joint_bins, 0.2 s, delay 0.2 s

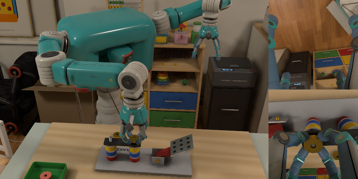R joints 96 40 -71 58 94 -96 -148, 608 -206 107, 0 0 -100, -99 -10 0, 24, tips 0 -18 122, 19 0 123, 0 19 122, -18 0 123. L joints 94 91 -61 126 -64 97 -31, 353 322 182, 0 0 -100, 0 -100 0, 126, tips 0 73 123, 73 0 123, 0 -73 123, -73 0 123. Torso joints 297. Camera 1215 -562 684, -75 44 -50, 52 86 -2

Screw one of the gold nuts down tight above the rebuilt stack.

127 127 127 128 128 129 213 18 128 128 128 128 128 128 128 128 128 128 128 128 126 128 127 129 127 127 128 255 128 128 128 128 128 128 128 128 128 128 128 128 130
